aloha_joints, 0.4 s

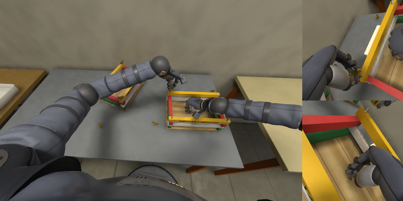R joints 81 47 -116 106 41 -30 50, 505 -142 28, 1 1 -100, 78 62 1, 0, tips 14 43 123, 23 49 125, 6 50 125, -10 43 56, -22 42 51. L joints 60 19 -65 95 41 -75 35, 569 -16 150, 0 1 -100, -86 50 1, 8, tips 14 -33 125, 24 -56 126, 6 -55 125, -10 -41 59, -22 -40 54. Torso joints 742. Base. Camera 117 14 625, 58 11 -81, 18 -98 0
[1.051, 0.330, -1.130, 1.653, 0.719, -1.314, 0.617, 0.09, 0.014, -0.033, 0.125, 0.024, -0.056, 0.126, 0.006, -0.055, 0.125, -0.010, -0.041, 0.059, -0.022, -0.040, 0.054, 1.411, 0.822, -2.026, 1.851, 0.713, -0.528, 0.876, 0.00, 0.014, 0.043, 0.123, 0.023, 0.049, 0.125, 0.006, 0.050, 0.125, -0.010, 0.043, 0.056, -0.022, 0.042, 0.051, 0.742, 0.000, 0.000, 0.000]

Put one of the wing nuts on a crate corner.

[1.033, 0.328, -1.138, 1.625, 0.709, -1.284, 0.604, 0.00, 0.016, -0.039, 0.123, 0.023, -0.051, 0.124, 0.006, -0.054, 0.125, -0.010, -0.042, 0.059, -0.021, -0.040, 0.054, 1.377, 0.809, -2.029, 1.816, 0.694, -0.510, 0.883, 0.00, 0.016, 0.056, 0.119, 0.022, 0.043, 0.122, 0.005, 0.045, 0.122, -0.010, 0.043, 0.056, -0.022, 0.042, 0.052, 0.741, 0.000, 0.000, 0.000]
